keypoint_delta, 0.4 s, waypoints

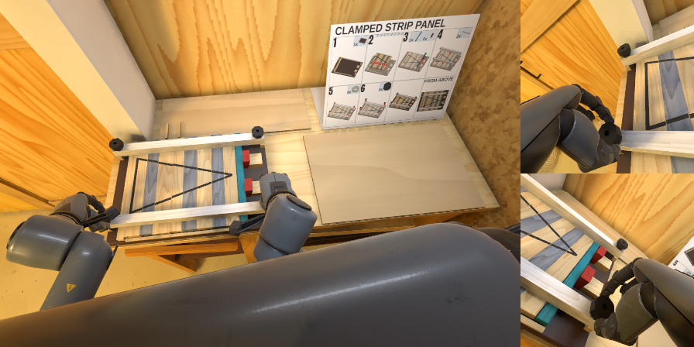R 20 578 216, -1 100 1, -6 -1 100, 15, tips 15 25 123, 26 69 125, 6 44 69, -13 40 61. L -382 579 172, 1 100 1, 64 0 -77, 15, tips 17 -26 123, 26 -70 124, 6 -44 69, -13 -40 61. Base. Head -12 63. Camera 676, 0 89 45, 100 0 0

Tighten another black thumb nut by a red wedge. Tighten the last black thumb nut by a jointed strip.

R496500497488500521520500483t502508499i499490497m500500497r500500497 L494500501483500508525500496t501492498i499508498m500500496r500499497 B500500500 E499499
